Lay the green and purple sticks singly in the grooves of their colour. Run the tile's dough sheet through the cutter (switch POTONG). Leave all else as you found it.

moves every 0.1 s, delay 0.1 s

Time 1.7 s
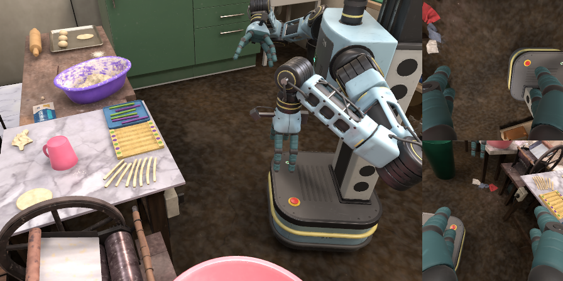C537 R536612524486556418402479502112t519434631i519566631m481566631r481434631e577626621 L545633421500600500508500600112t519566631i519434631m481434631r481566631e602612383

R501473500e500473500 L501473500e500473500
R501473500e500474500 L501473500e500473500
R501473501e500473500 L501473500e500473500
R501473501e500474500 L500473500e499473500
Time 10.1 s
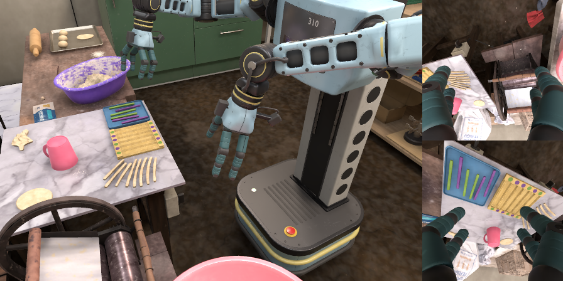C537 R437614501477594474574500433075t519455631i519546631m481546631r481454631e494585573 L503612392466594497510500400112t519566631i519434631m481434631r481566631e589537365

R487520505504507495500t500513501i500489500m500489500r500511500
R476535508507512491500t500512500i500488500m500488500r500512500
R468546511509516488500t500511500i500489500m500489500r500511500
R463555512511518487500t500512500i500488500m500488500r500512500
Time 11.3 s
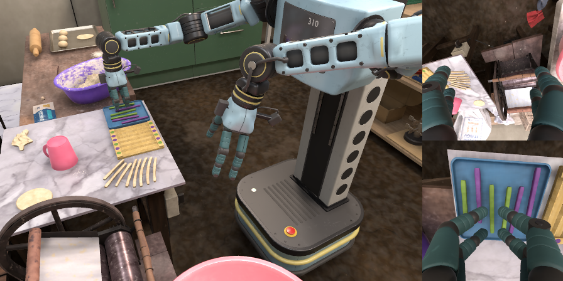C537 R415650509501600500545500411012t519487632i519514631m481514632r481486632e483594546 L503612392466594497510500400112t519566631i519434631m481434631r481566631e589537365

Ri500499500m500499500r500501500
Rt500498501
hold
R502504500
R502514501
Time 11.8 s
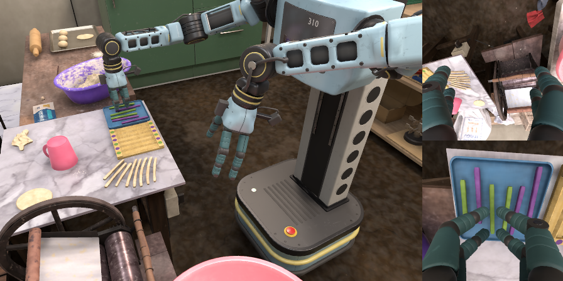C537 R415650509500600500545500411009t519488631i519513631m481513631r481487631e483595545 L503612392466594497510500400112t519566631i519434631m481434631r481566631e589537365

R503521501
R502522501
R502516501
hold
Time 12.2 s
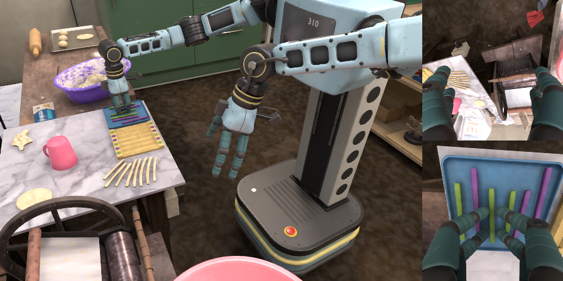C537 R416657509500600500545500411009t519488631i519513631m481513631r481487631e483597545 L503612392466594497510500400112t519566631i519434631m481434631r481566631e589537365

hold
R501503500
hold
hold
R501501500t500505500i500495500m500495500r500505500
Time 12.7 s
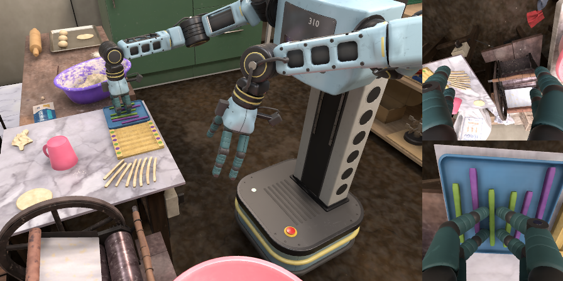C537 R416657509500600500545500411009t519488631i519512631m481512631r481487631e484597544 L504612392466594497510500400112t519566631i519434631m481434631r481566631e589537365

R501499500
Rt500505500i500495500m500495500r500505500
R501497501t500506500i500495500m500495500r500506500
R501489501t500506500i500494500m500494500r500506500
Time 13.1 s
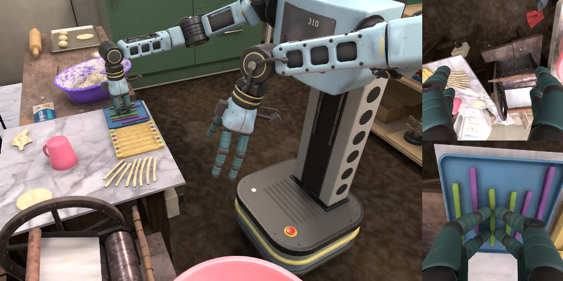C537 R416657509500600500545500411002t519492632i519509632m481509632r481491632e484597544 L503612392466594497510500400112t519566631i519434631m481434631r481566631e589537365

R502479499t500507499i500493499m500494499r500507499
R505468491t500507499i500492499m500492499r500508499
R511463481t500505498i500493497m500494497r500506497
R518470464500501500500t500506497i500491496m500492497r500508497
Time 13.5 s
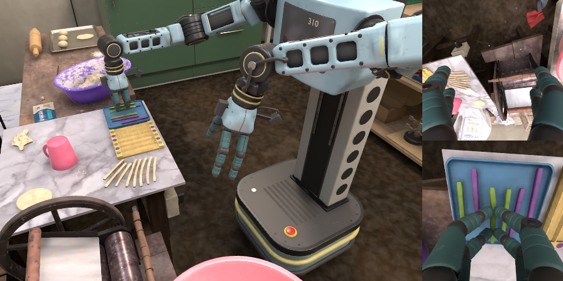C537 R417650508500600500545500411000t519494633i519509634m481508633r481493633e483596546 L503612392466594497510500400112t519566631i519434631m481434631r481566631e589537365

R525483450500502500500t500507497i500490496m500491496r500509496
R529494440
R531498437500503500500
R532499436
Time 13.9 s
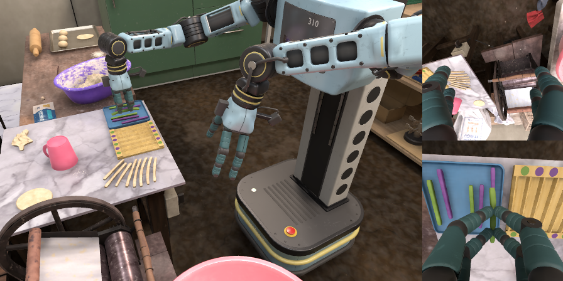C537 R424644491500600500544501410000t519494633i519509633m481508633r481493633e483596542 L503612392466594497510500400112t519566631i519434631m481434631r481566631e589537365

R532499437499503500500
R531499439
R529499443499502499500
R525501449499502499500
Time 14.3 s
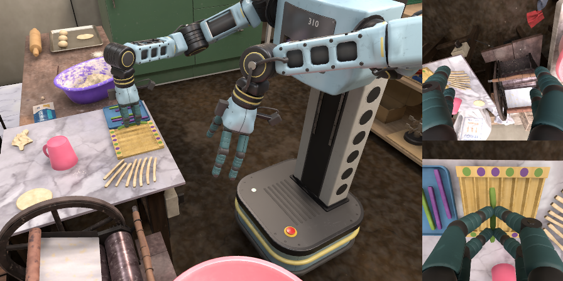C537 R434644470500600500541500409000t519494633i519509633m481508633r481493633e483599530 L503612392466594497510500400112t519566631i519434631m481434631r481566631e589537365

R521505458500502500500
R514510471
R509513484
R504511494
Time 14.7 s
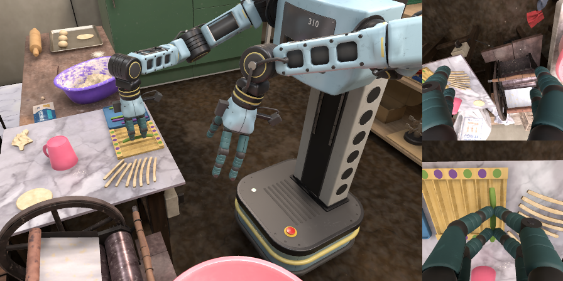C537 R440646456500600501539501408000t519495633i519509633m481508633r481493633e484600519 L503612392466594497510500400112t519566631i519434631m481434631r481566631e589537365

R502506499499500500500
hold
hold
hold
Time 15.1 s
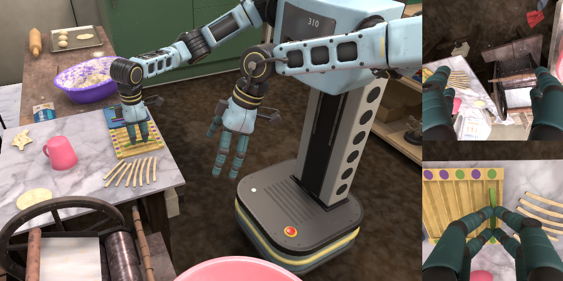C537 R441649455500600500539500408000t519495633i519509633m481508633r481493633e485601518 L503612392466594497510500400112t519566631i519434631m481434631r481566631e589537365

hold
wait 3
R500507501
R500514501
R501517501
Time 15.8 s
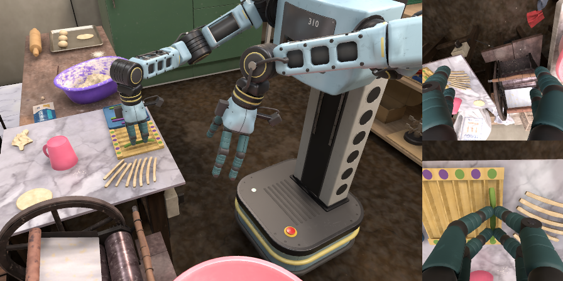C537 R441650455500600500539500408000t519495633i519509633m481507633r481493633e485601518 L503612392466594497510500400112t519566631i519434631m481434631r481566631e589537365

R501515501
R501509501
hold
hold
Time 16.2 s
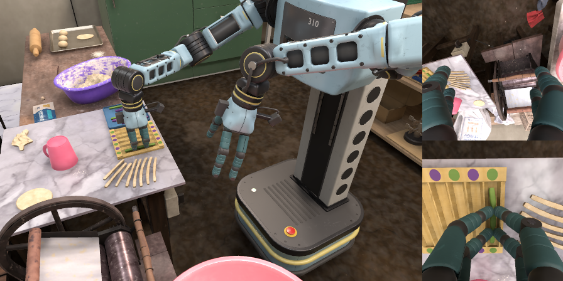C537 R441655455500600500539500408000t519495633i519509633m481507633r481493633e486602518 L503612392466594497510500400112t519566631i519434631m481434631r481566631e589537365

hold
Rm500492497r500508497
Rt500503498i500494497m500495498r500505498
Rt500497498i500500498m500501498r500499498
Rt500494498i500503498m500505498r500495498
Rt500493498i500504498r500494498
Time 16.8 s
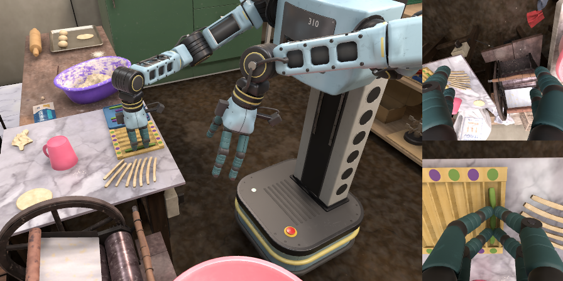C537 R441655455500600500539500408000t519494632i519509633m481508633r481493633e486602518 L503612392466594497510500400112t519566631i519434631m481434631r481566631e589537365

hold
Rt500498500r500497500
Ri500501500r500499500
hold
